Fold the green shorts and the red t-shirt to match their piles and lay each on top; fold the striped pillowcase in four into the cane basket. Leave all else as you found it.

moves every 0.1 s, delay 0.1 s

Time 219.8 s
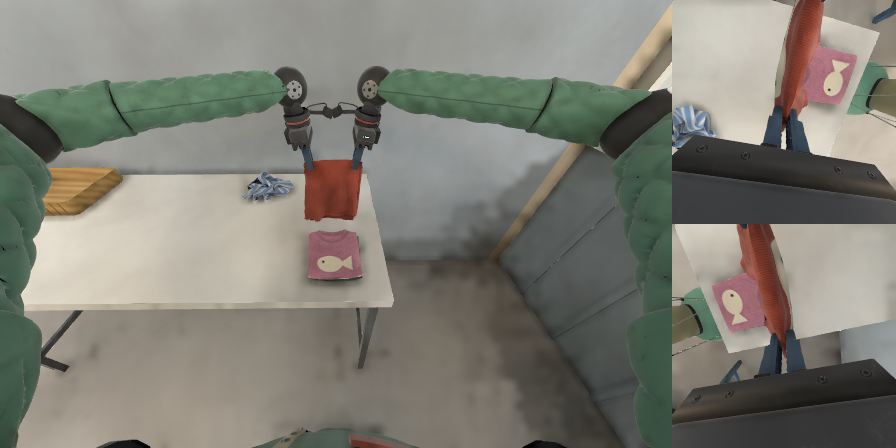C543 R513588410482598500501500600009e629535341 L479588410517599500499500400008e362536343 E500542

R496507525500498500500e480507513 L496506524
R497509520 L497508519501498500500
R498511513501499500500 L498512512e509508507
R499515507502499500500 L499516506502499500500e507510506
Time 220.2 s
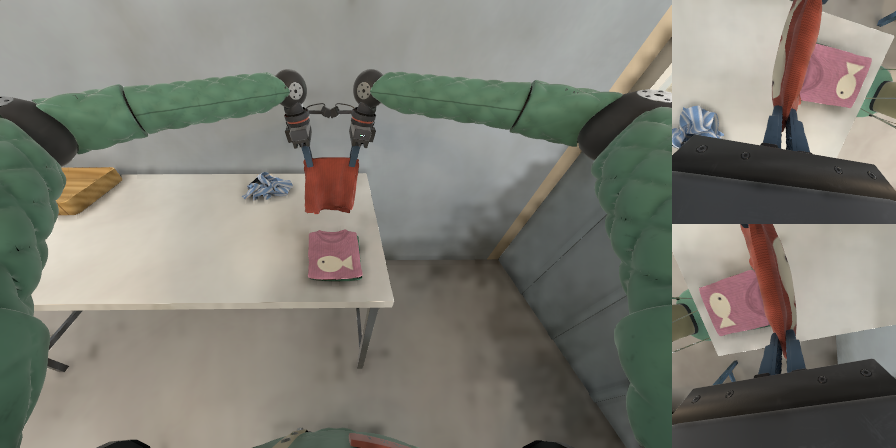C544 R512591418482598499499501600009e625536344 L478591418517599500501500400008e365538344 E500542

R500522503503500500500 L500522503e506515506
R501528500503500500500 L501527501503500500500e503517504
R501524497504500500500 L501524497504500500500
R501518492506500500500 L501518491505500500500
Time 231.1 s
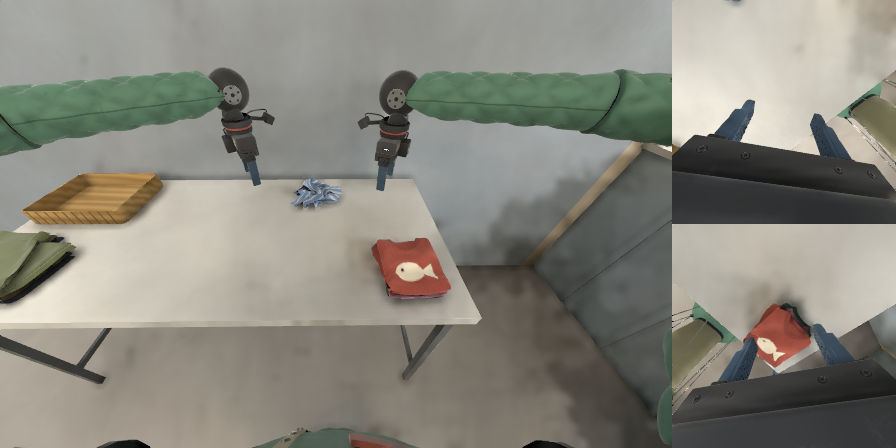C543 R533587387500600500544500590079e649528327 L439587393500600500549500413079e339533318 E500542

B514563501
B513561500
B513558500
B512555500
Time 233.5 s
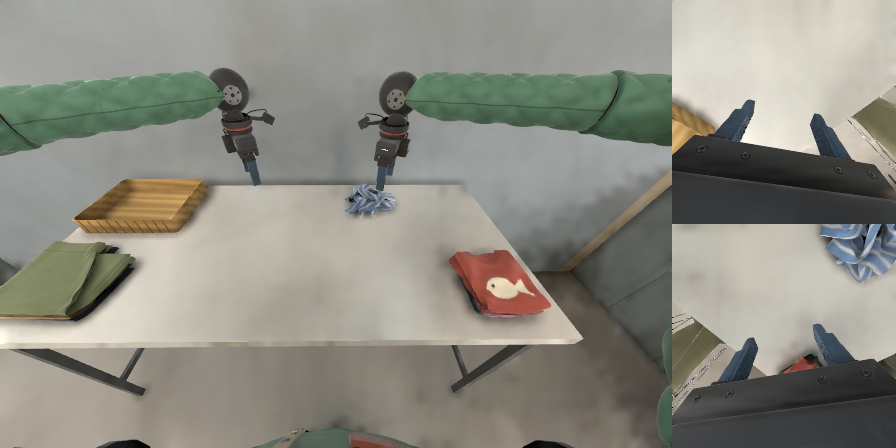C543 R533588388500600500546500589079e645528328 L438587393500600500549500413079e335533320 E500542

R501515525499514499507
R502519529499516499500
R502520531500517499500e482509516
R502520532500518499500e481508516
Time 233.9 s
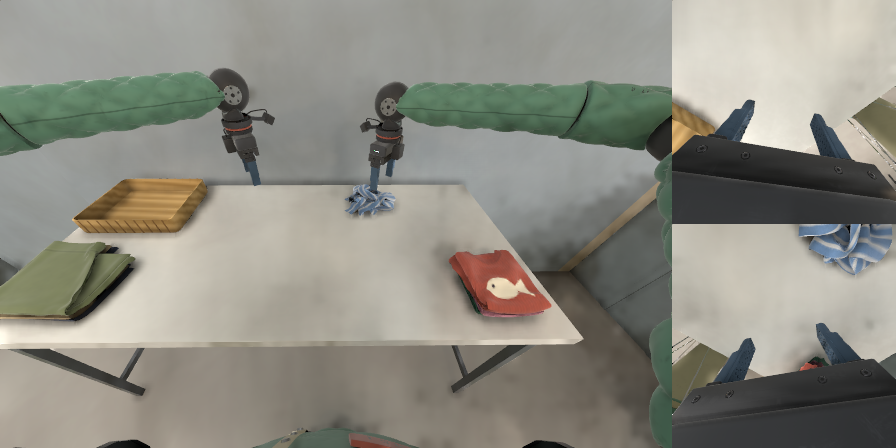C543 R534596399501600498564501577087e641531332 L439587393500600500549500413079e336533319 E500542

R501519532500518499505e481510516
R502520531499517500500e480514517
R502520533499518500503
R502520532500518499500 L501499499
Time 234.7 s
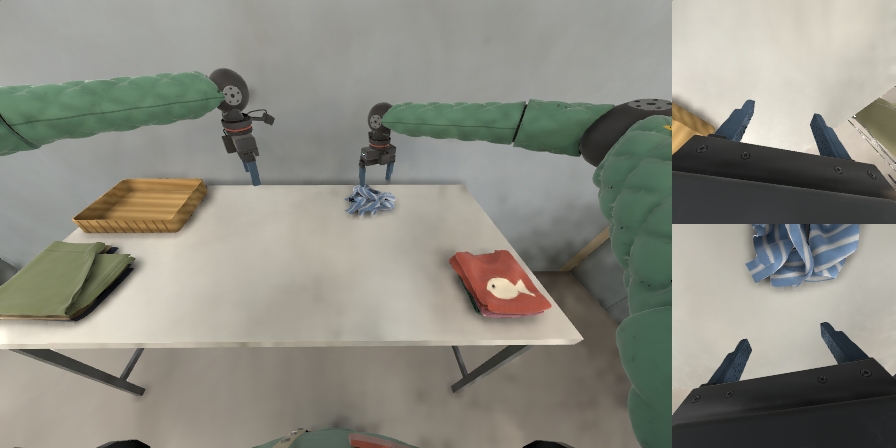C544 R535614427502600494594501535098e628539343 L438587393500600500549500413079e335533319 E500542

R501516524500514500503
R501511519500511500500
R502507512500507500500
R501503506
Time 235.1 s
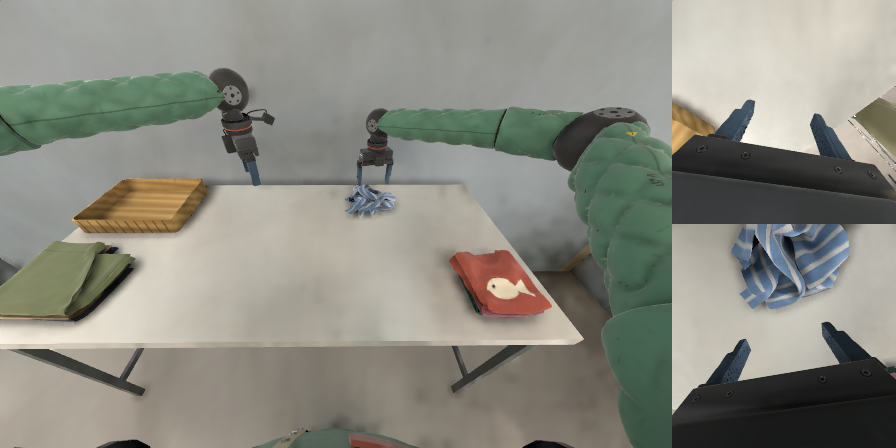C544 R536620437501600493599500517101e621543347 L439587393500600500549500413079e336533319 E500542

hold
hold
R501498499
hold
hold
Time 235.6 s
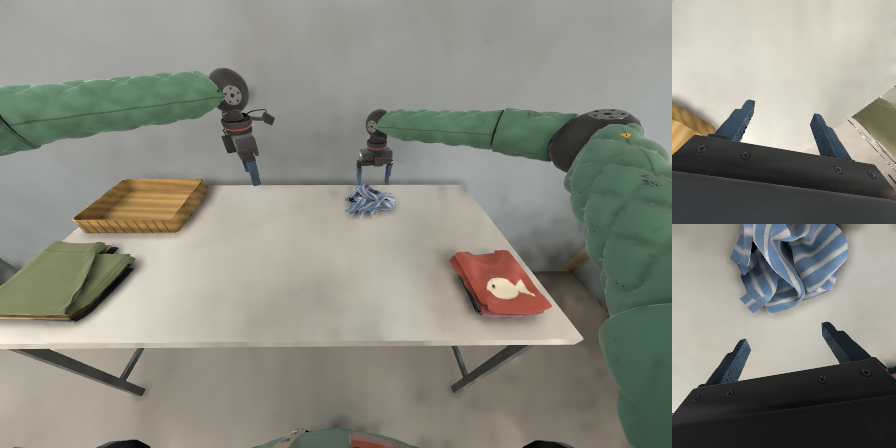C544 R536621438501600493599500516101e620544348 L439587393500600500549500413079e336533319 E500542

hold
R500498499
hold
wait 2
R499500500500497500497
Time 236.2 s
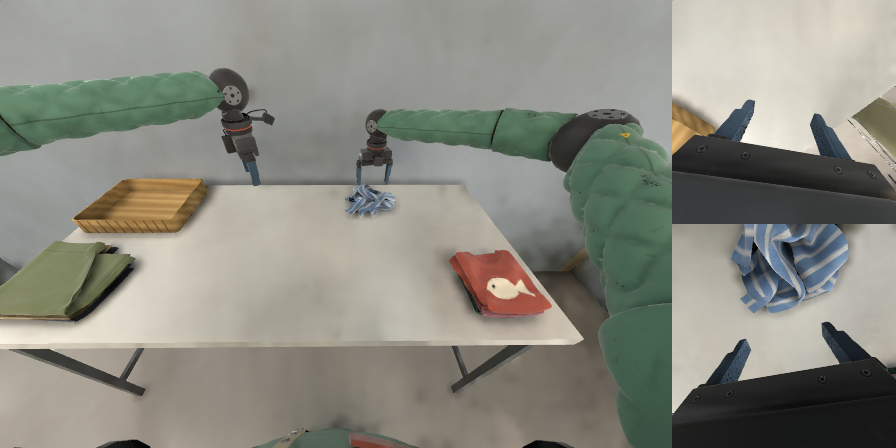C544 R535621438501600493599500516101e620544348 L439587393500600500549500413079e336533319 E500542

R497501500500493500500
R494502500501489500500e486504507
R493503500501486501488
R491503500501484501500
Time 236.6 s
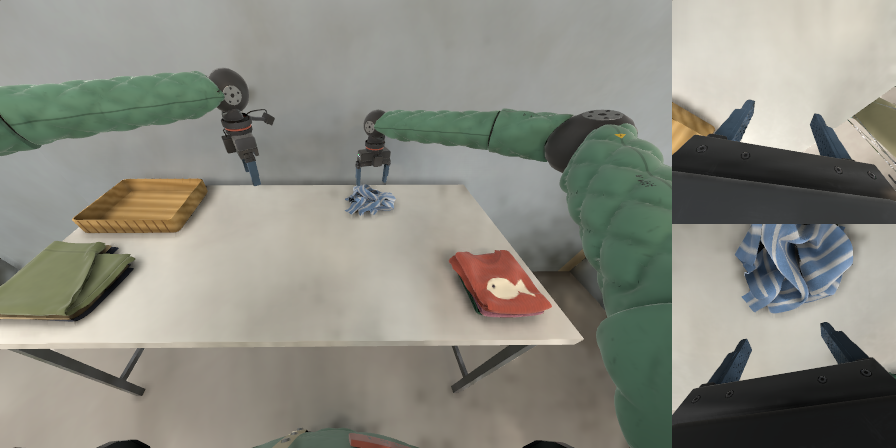C544 R534622439502600494597500525098e618544349 L439587393500600500549500413079e335533319 E500542

R491505500501482501494
R491505500502482501500
R491505500502482501495
R491505500501482501500e485508507
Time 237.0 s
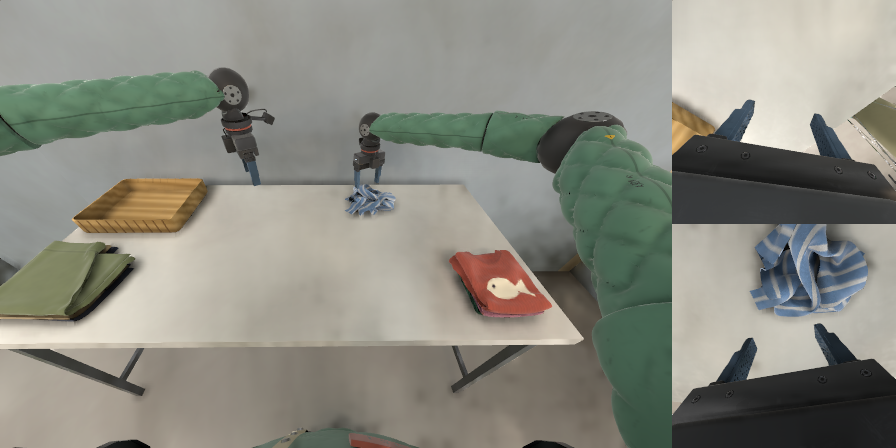C544 R530624439502600496588501547082e616546350 L439587393500600500549500413079e336533319 E500542

R491505500501482501494
R492505501501482501500
R492506500501481501495
R493506500501482501500
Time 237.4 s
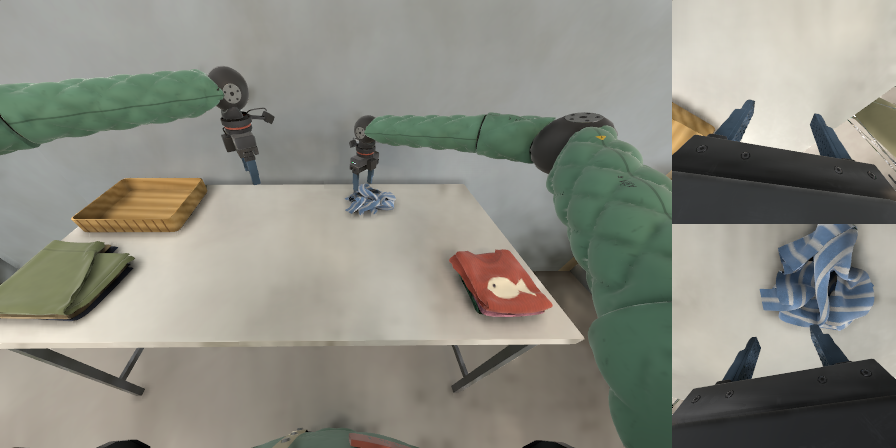C544 R526626440501600497573501569071e614547352 L439586393500600500549500413079e336532319 E500542

R494505500502482501495
R494506500502482501500e489509505
R494506500501482501497e487509506
R494506501500482501500e487509505
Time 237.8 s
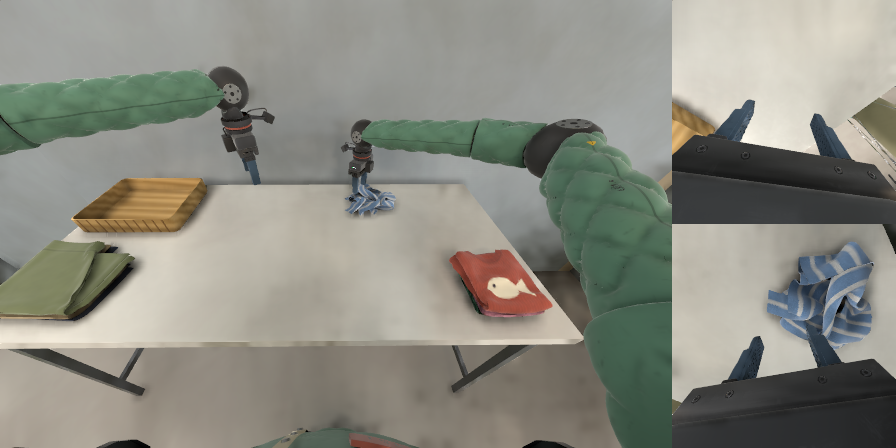C544 R523630440500600500552500586061e612550352 L439587393500600500549500413079e336533319 E500542

R494506500500481500497
R495505500500482500500
R495504500500482500497
R496505500499482500500
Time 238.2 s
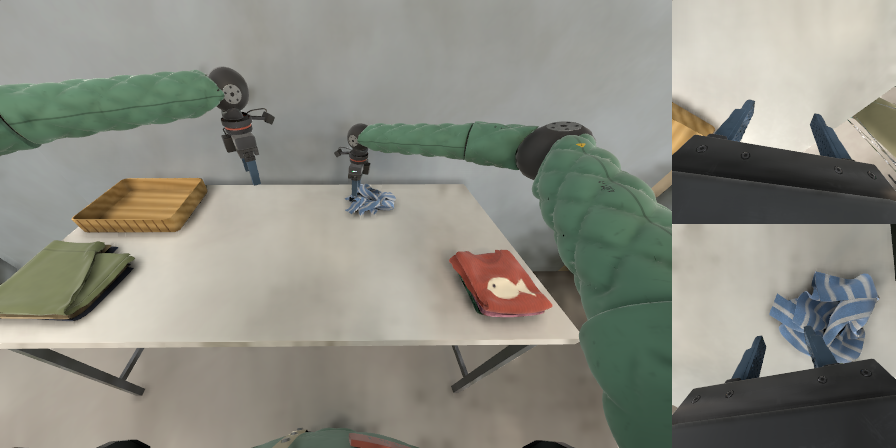C544 R520632441500600499527501596055e610551354 L439587393500600500549500413079e336533319 E500542

R495505500499482500497
R495506500500482500500e485509506
R496506500500482500497e485507506
R496505501500482500500
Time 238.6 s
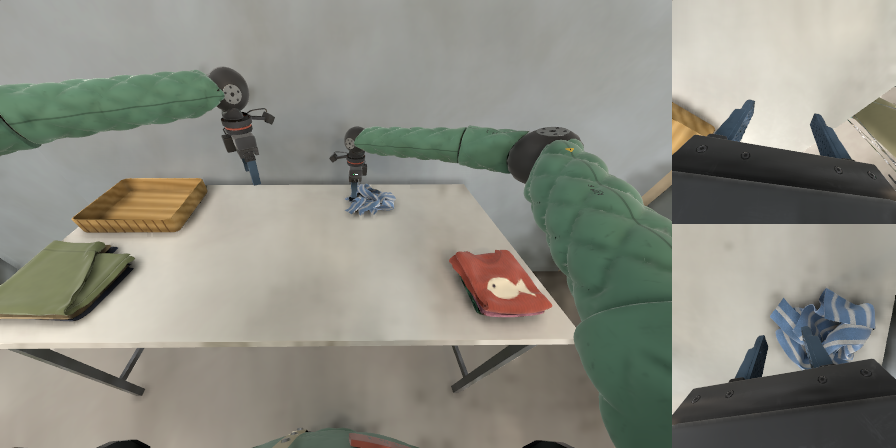C544 R518636442500600498501502600049e607554355 L439587393500600500549500413079e336533319 E500542

R497507500499482500497
R497507500499482500500
R497509500500482500497
R497510500500482500500
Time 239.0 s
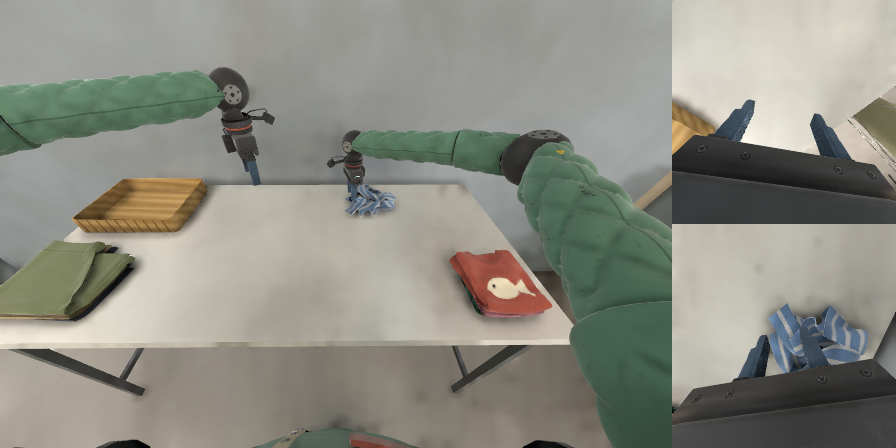C544 R516639442501600497475503597043e604556356 L439587393500600500549500413079e336533319 E500542

R498512500499482500500
R499515500499484500500e485513504
R500518500500487500497e487514503
R500522499501490500500e486517504
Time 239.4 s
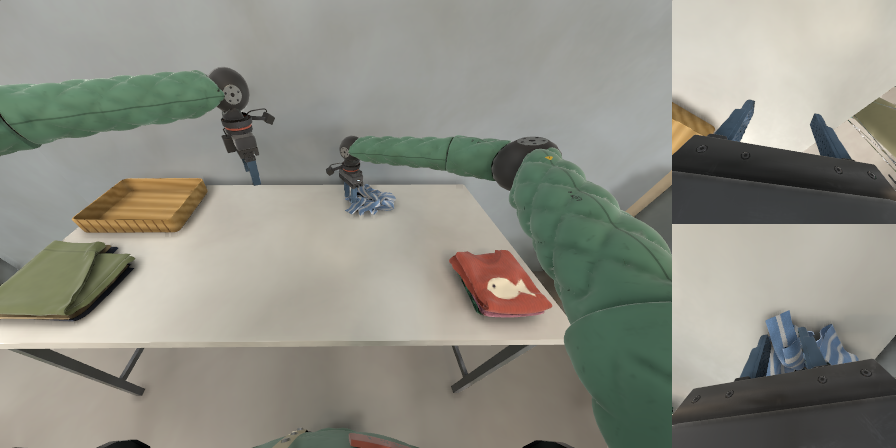C544 R515645443502600497452504587040e602560357 L439587393500600500549500413079e336533319 E500542

R500526499500492500500e487521502
R500523499e487520502
R501518499e489517501
R501511499e490513501
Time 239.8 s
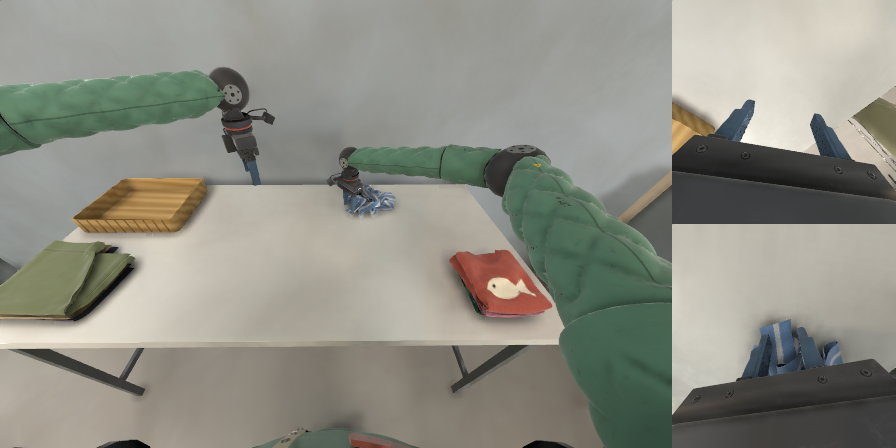C544 R514655443502600497442504581037e600565357 L439587393500600500549500413079e336533319 E500542

R501508499e490511501
R501504499e491509501
R501501499
R501501499
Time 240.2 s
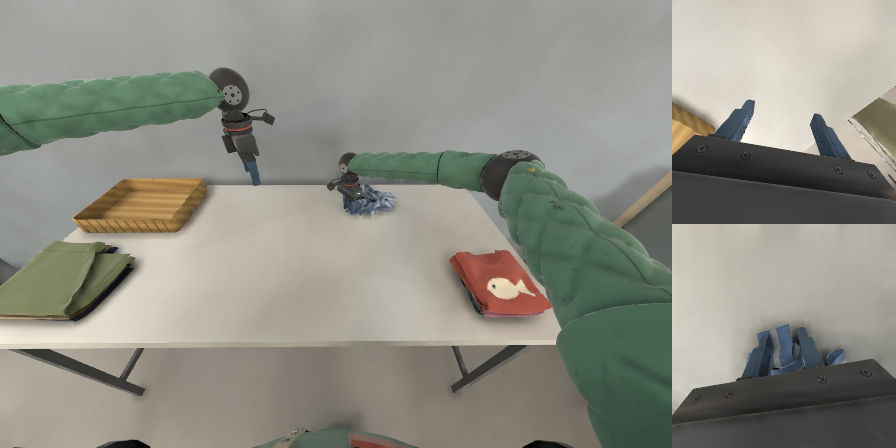C544 R514659443502600497442504581037e599567357 L439587393500600500549500413079e336533319 E500542

hold
hold
R502501498501500501492
R502501497501500501484
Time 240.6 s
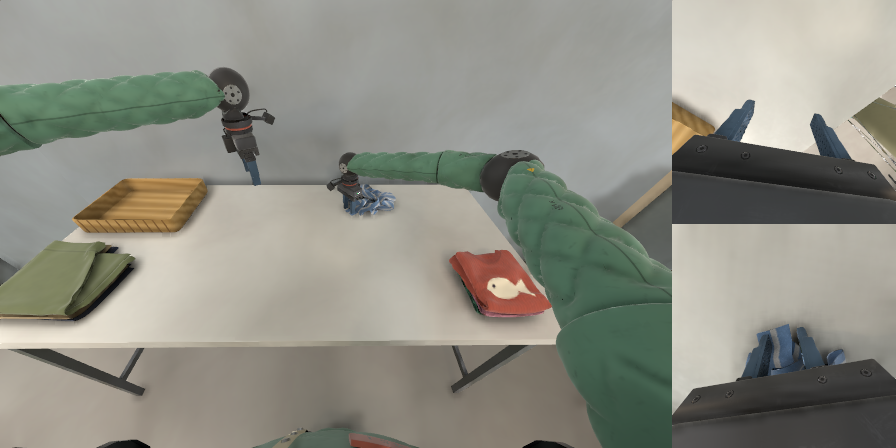C543 R514659443502600497442504581037e599567357 L439587393500600500549500413079e336533319 E500542

R503501497
R503501496500500500484
hold
R502502496500500500494
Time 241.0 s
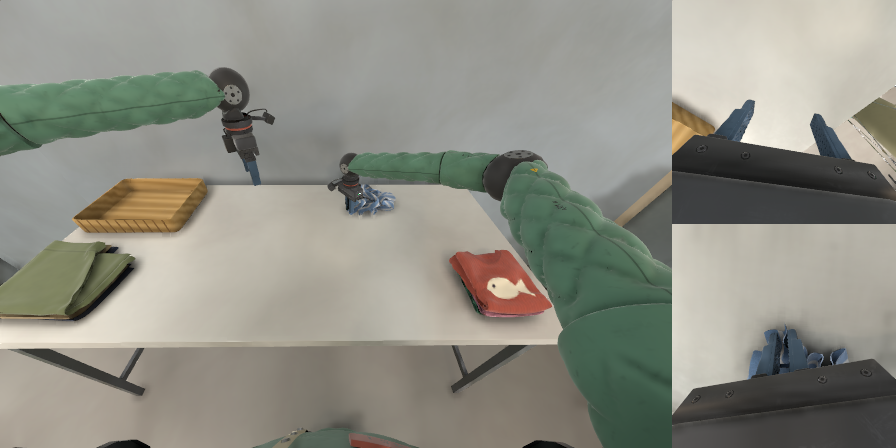C543 R515659442502600497442503581013e600567357 L439587393500600500549500413079e336533319 E500542

R503502496500500500494
R503502496
hold
hold
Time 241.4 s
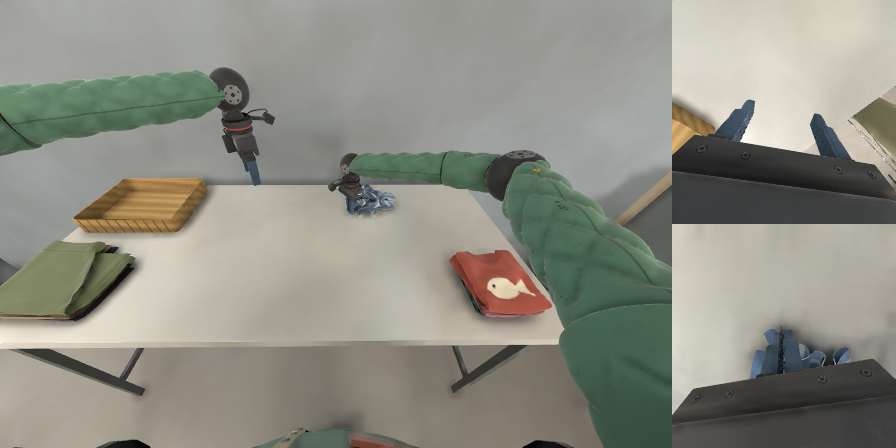C543 R516659442502600497442503581005e601567357 L439587393500600500549500413079e336533319 E500542

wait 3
R502496497500500501500 L501498499501500499500
R503490497 L500498498501501498503
R503480498499502502495 L499498497502502497500
R502472498499503503500e499492501 L497498497502502496503
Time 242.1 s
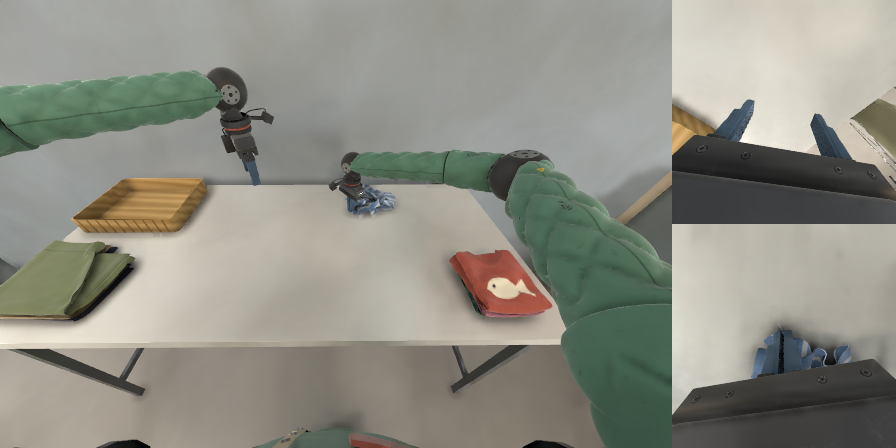C544 R516655441501600497443503582004e603565356 L438587393503600501547500412082e334533317 E500542

R502467497500503503500 L496498497503502496500
R502464496500503503500 L496499497503502495500
R502463496499503503500 L496499496503503495500
R503462497499503503500 L496499496503503495500
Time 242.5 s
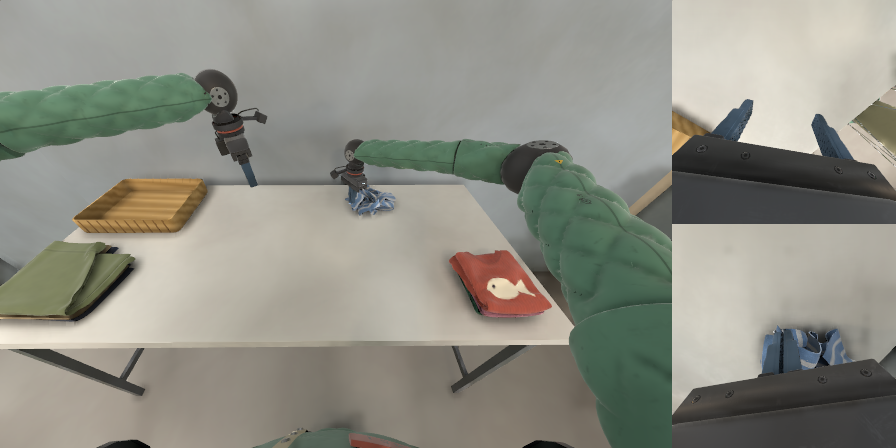C544 R517644440497600497446501584003e607561355 L437587392509599504545500411083e331535314 E500542

R502460497499503504500e501488500 L496498496503503495500e498506497
R500459495498503504500e501487500 L496498497503503494504e492509491
R499457493498504505500e502488499 L495498496503503492500
R499455490497505507500e505491498 L493499495503504491505
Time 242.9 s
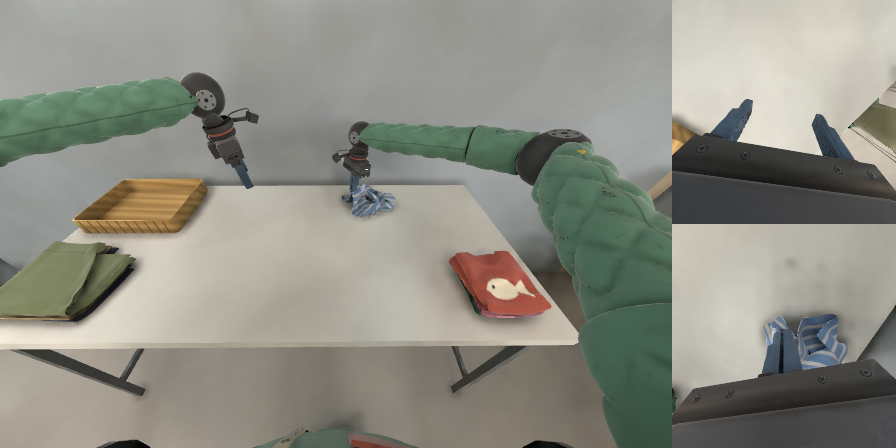C544 R516625438490599495450499587003e612552352 L434587391519598508540500409087e325539306 E500542

R498453488497506508500 L494497494503504490500
R498451485497506508500 L494498494503504490500
R498451483496506508500e509491495 L492497494504504490500
R497448481496506508500e507489496 L491497494504505490504
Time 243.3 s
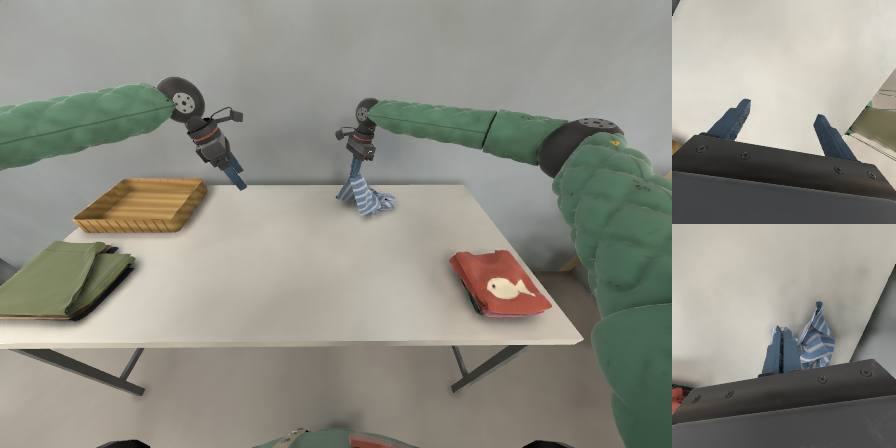C543 R515608434480598493457498590003e618548350 L431587390531594511535499407089e321542300 E500542

R497447480496506508500e508488495 L490497493503505490500
R496447478497505508500e508489495 L491498493503504490500
R497446477497505508500e509489494 L492497493503504490500
R497446476496506508500e508489494 L491498493504504490504
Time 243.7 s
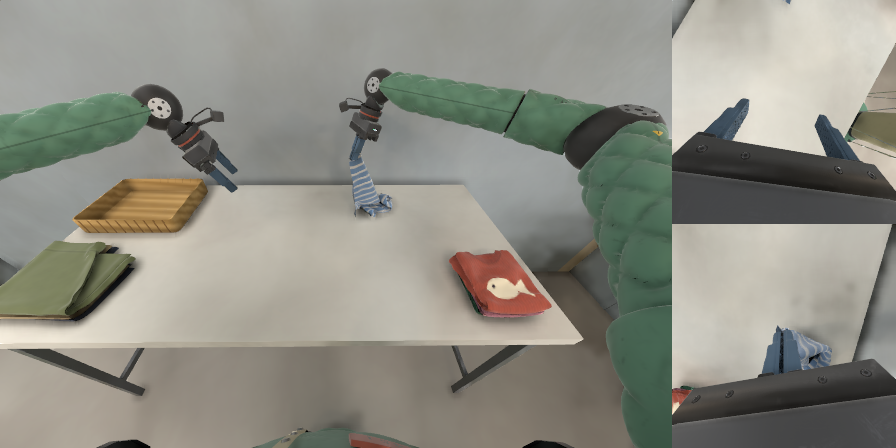C543 R514587426469594490465498594003e624542346 L427587387546588512529498404093e315547291 E500542

R497447476496506507500e507488494 L491496493504505490500
R496447476497505507500e505488495 L492497493503505491500
R496447476497505508500e505489495 L492497493503504491500
R496448477496506508500e505491495 L493497494503504490500
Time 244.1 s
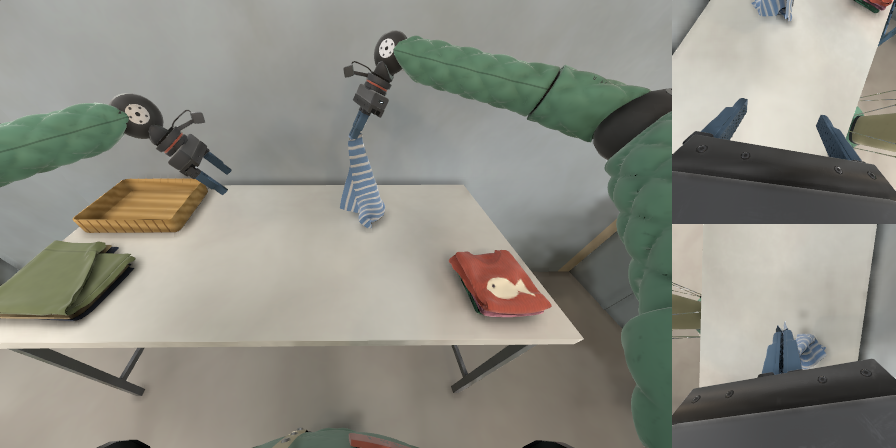C543 R512565416458590490473499596003e630535342 L423585385558580513522499403097e311550282 E500542

R496450478497505508500e504492496 L493497494503504490500
R496449478498505509500e505491495 L493497494502504490503
R496449478499504509500e504490495 L494497493501503491500
R495449478499504509500e503492496 L494497493501503491500
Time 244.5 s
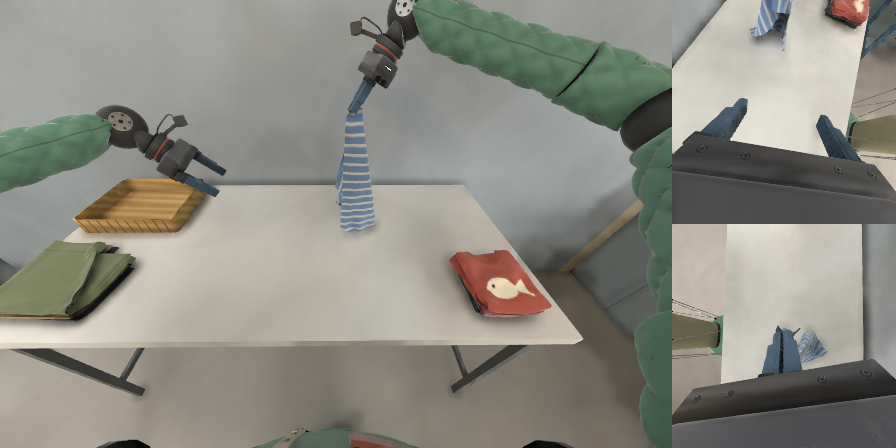C543 R509544408447584490480499598003e635530338 L420585383570571512517500401097e308553274 E500542

R494450477499504509500e503493496 L494498494501503491500
R494450477498504509500e502491496 L494498494501503490500
R494451477498504509500e501489496 L495498494501503491500
R494450477499504509500 L494498494501503491500
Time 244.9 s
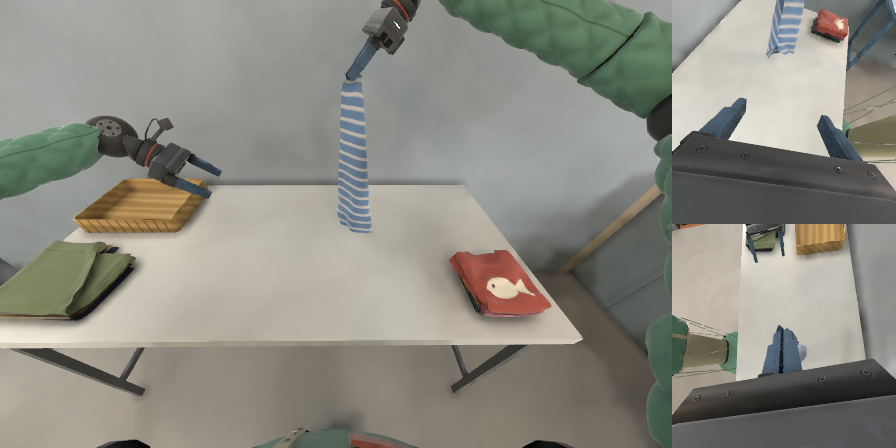C543 R506524399437577492486499599003e638525334 L417585381579561509513499401100e306555269 E500542

R494450476499504509500 L495497494501503491500
R494452475499504509500e500490497 L495498494501503491500
R493451475499504509500e500488496 L495498494501503491500
R493450475499504509500e499487496 L495499494501503491500
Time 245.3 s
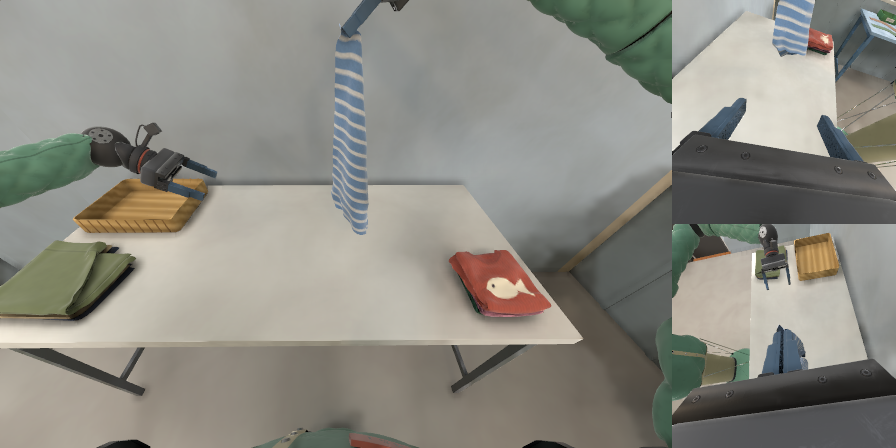C543 R502502388426567496493498600003e641518330 L414585379587549506508499400100e305557264 E500542

R493451475499504509500e498489497 L495499494502503491500
R493452475499504509500e498488497 L496498494501503491500
R493457477499504508500e497489498 L496498495501503491500
R494462479499504507500e496490499 L497498495501502493500
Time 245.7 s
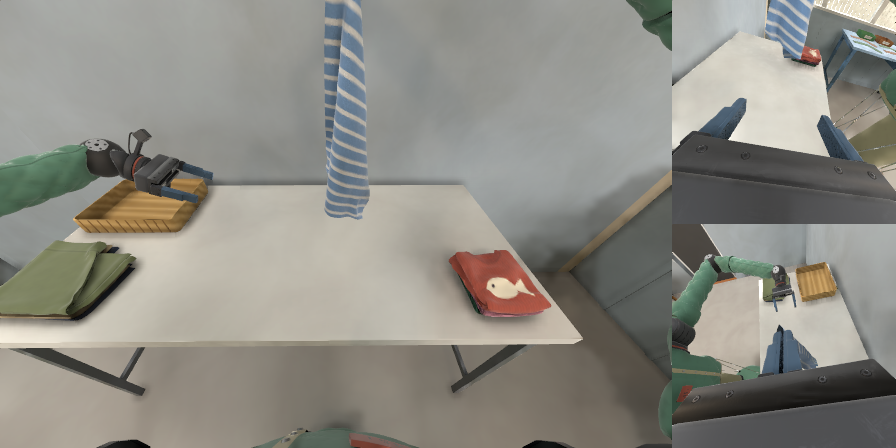C543 R499485380419559499499499600003e641513328 L412585377592538503504500400100e304558262 E500542

R496471484499503506500e496494500 L498499496501502495500
R498479488e496496501 L499498497500501496500
R500489494500500502500e496499503 L501499498500501498500
hold
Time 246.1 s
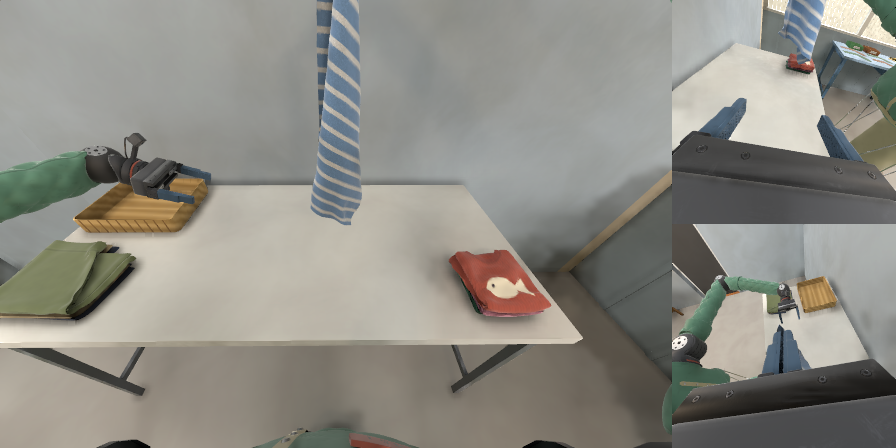C543 R497474374416554502502500600003e641509326 L410584376595531502502500400100e304559261 E500542

L501499499500500500500
hold
hold
hold
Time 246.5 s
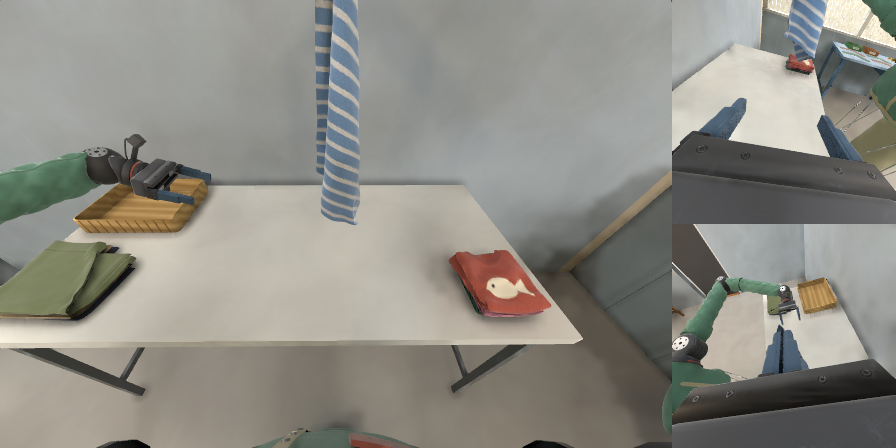C543 R497474374415553501502500600003e641509326 L410585376595531501501500400100e304559261 E500542

R502499497 L501498498
R502499497 L500498498
hold
L501498499
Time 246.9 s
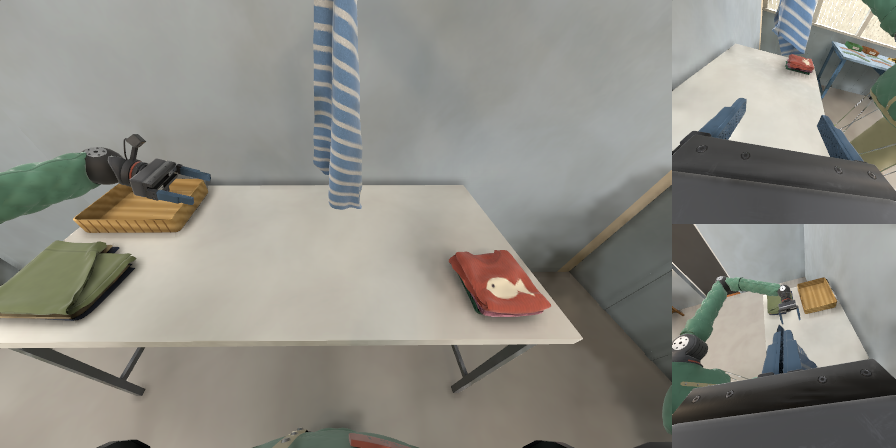C543 R497474374415553501502500600003e641509325 L410585376595531501501500400100e304559261 E500542

hold
hold
hold
hold
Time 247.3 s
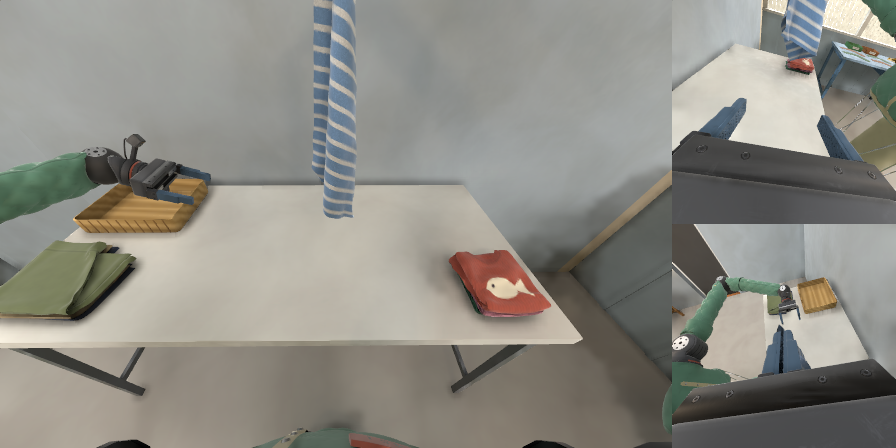C543 R497474374415553501502500600003e641509325 L410585376595531501501500400100e304559261 E500542

E500494
E500473
E500448
E500433
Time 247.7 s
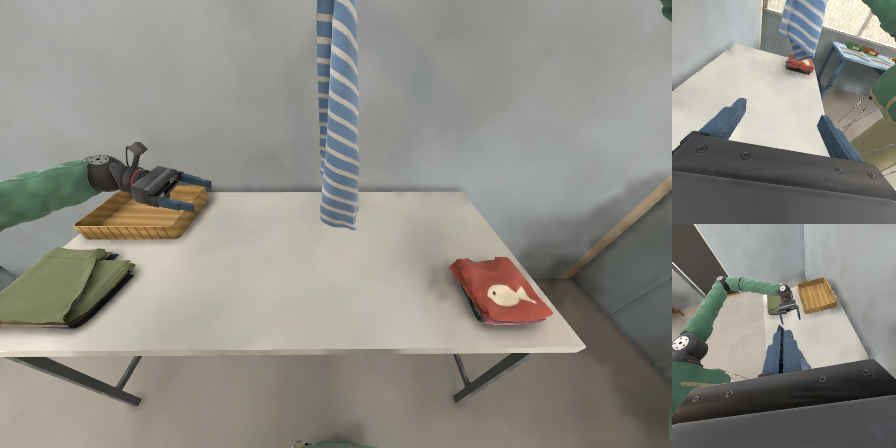C540 R497475374415553501502500600003e641510325 L410586376595531501501500400100e304560260 E500539

E500439
hold
hold
hold
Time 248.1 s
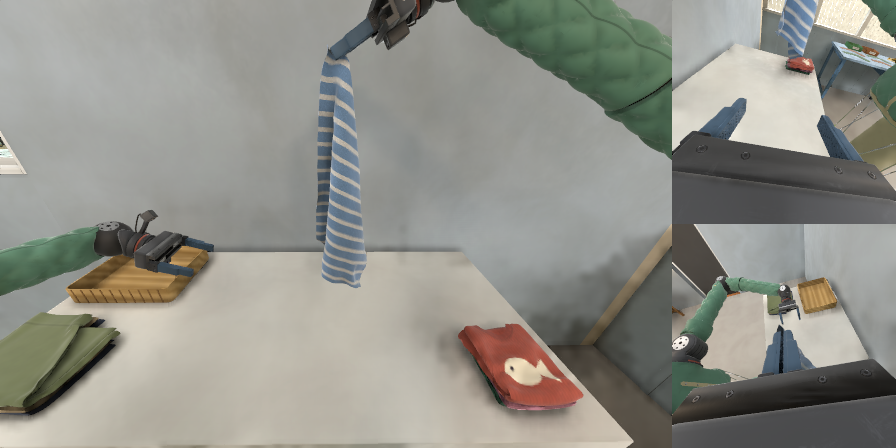C527 R497480372415553501502500600003e641515324 L410591374595531501501500400100e304566259 E500525

hold
hold
hold
hold
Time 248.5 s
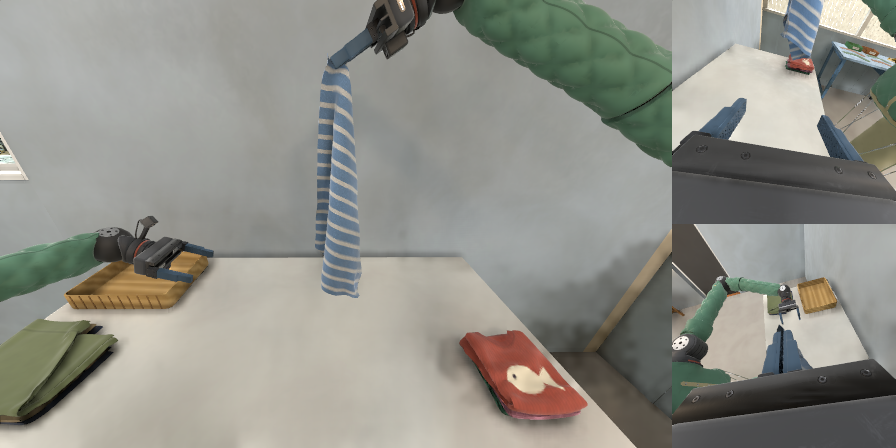C526 R497480372415553501502500600003e641515324 L410591374595531501501500400100e304566259 E500525

hold
hold
hold
hold
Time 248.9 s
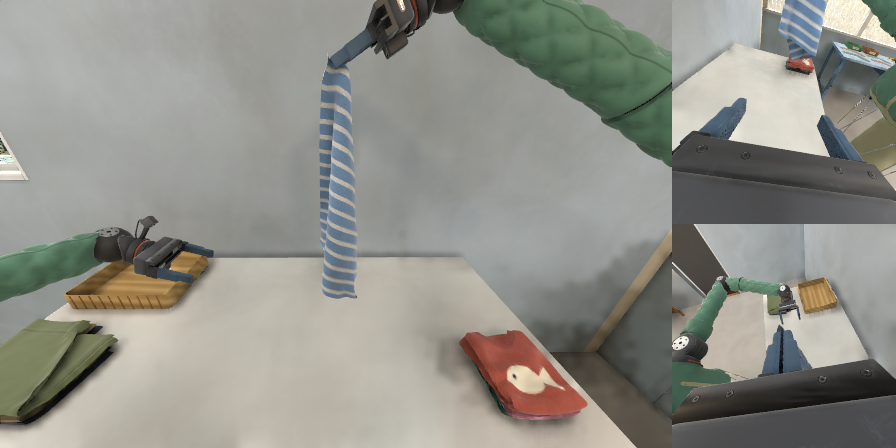C526 R497480372415553501502500600003e641515324 L410591374595531501501500400100e304566259 E500525

hold
hold
hold
hold
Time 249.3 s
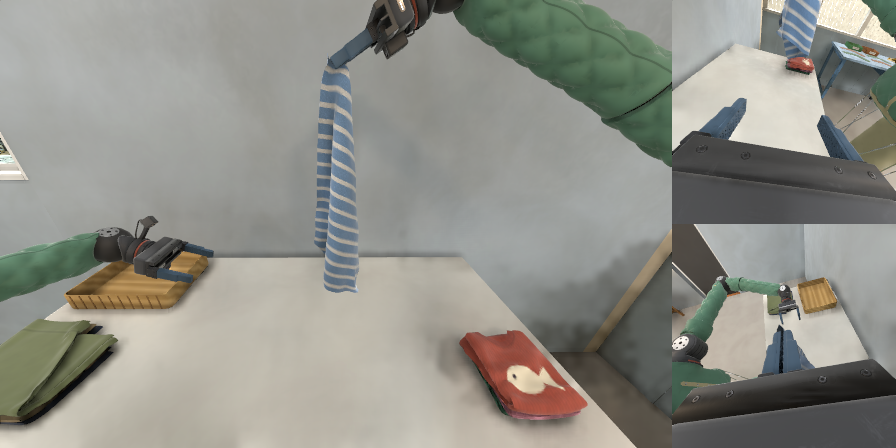C526 R497480372415553501502500600003e641515324 L410591374595531501501500400100e304566259 E500525

hold
hold
hold
hold
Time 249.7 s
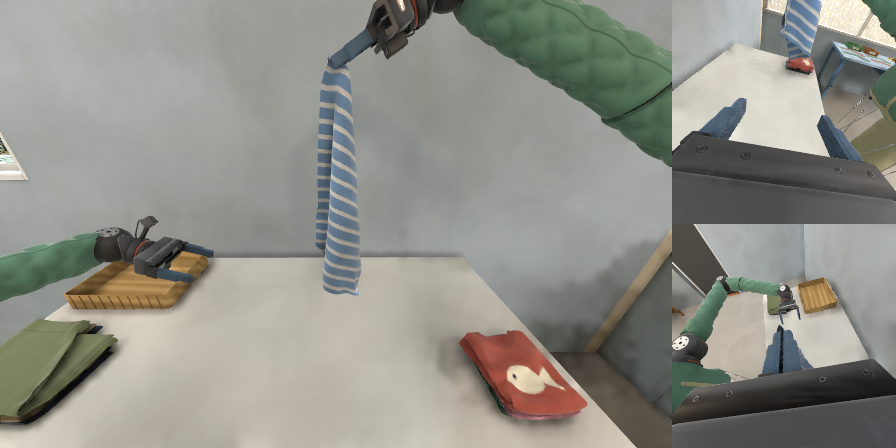C526 R497480372415553501502500600003e641515324 L410591374595531501501500400100e304566259 E500525

hold
hold
hold
hold
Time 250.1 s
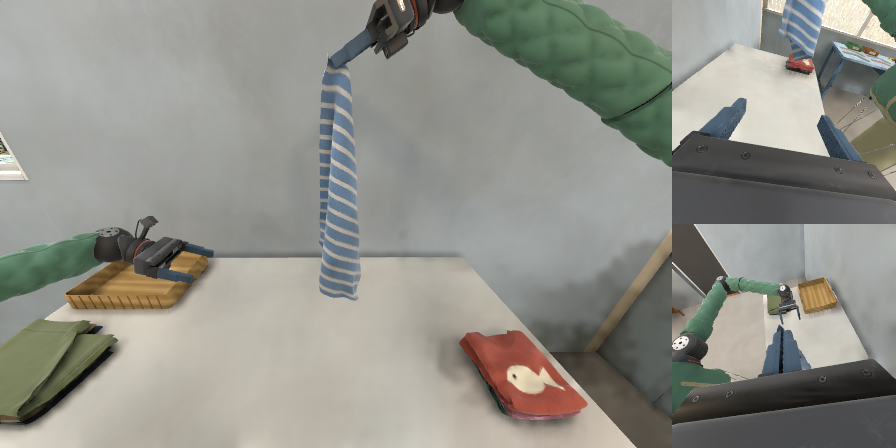C526 R497480372415553501502500600003e641515324 L410591374595531501501500400100e304566259 E500525

hold
hold
hold
hold
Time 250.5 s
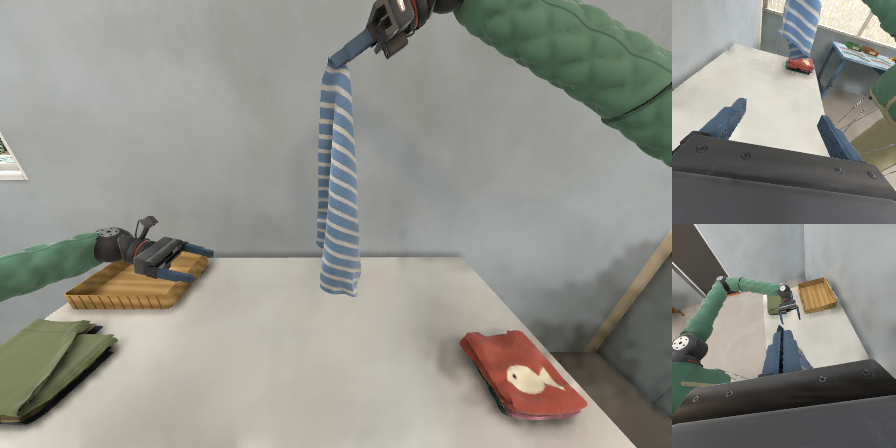C526 R497480372415553501502500600003e641515324 L410591374595531501501500400100e304566259 E500525

hold
hold
hold
hold
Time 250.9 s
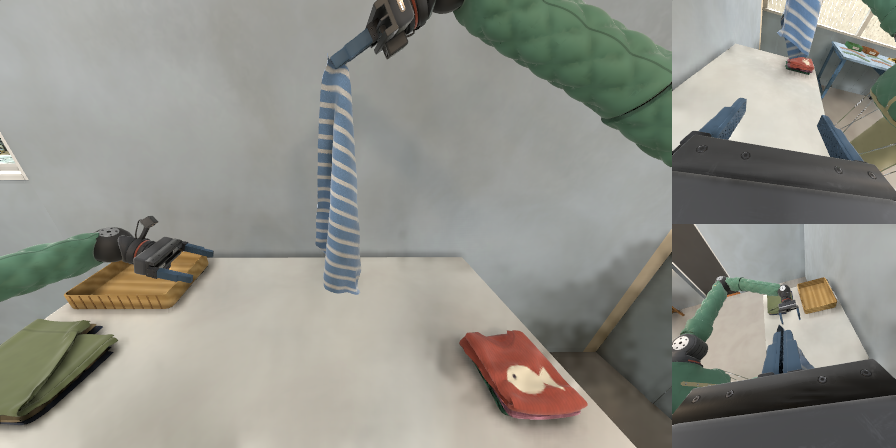C526 R497480372415553501502500600003e641515324 L410591374595531501501500400100e304566259 E500525

hold
hold
hold
hold
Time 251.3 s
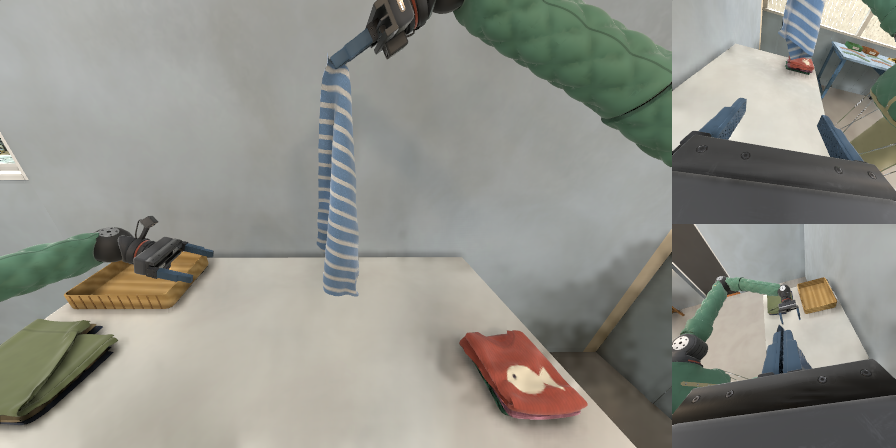C526 R497480372415553501502500600003e641515324 L410591374595531501501500400100e304566259 E500525

hold
hold
hold
hold
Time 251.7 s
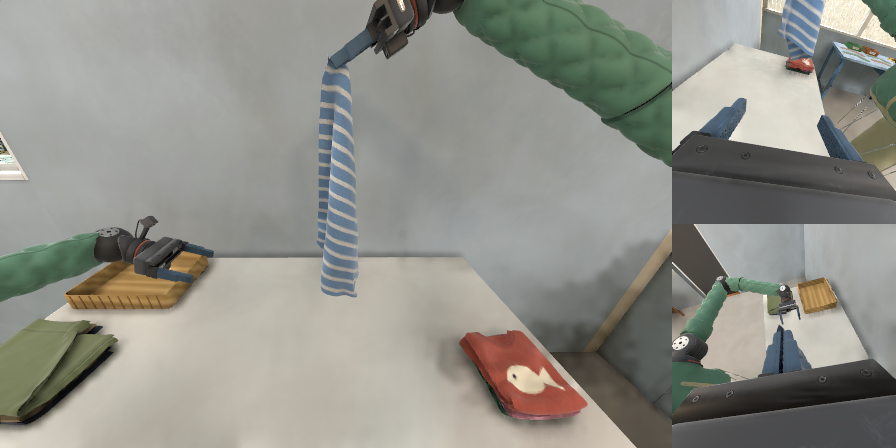C526 R497480372415553501502500600003e641515324 L410591374595531501501500400100e304566259 E500525

hold
hold
hold
hold
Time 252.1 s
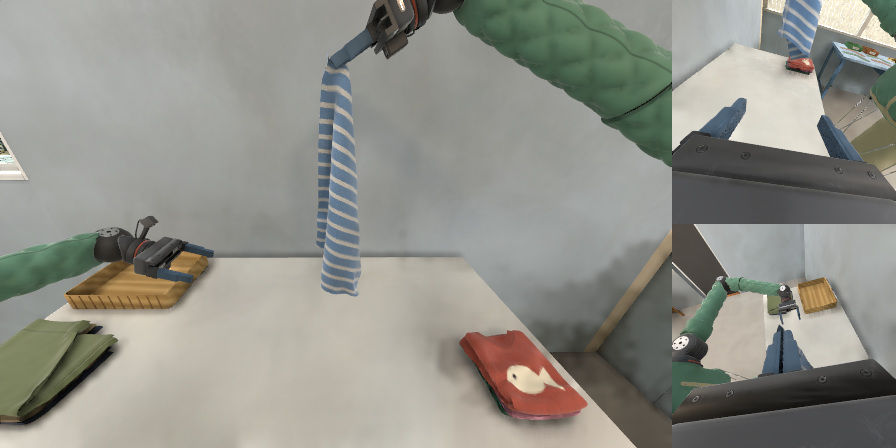C526 R497480372415553501502500600003e641515324 L410591374595531501501500400100e304566259 E500525

hold
hold
hold
hold
hold
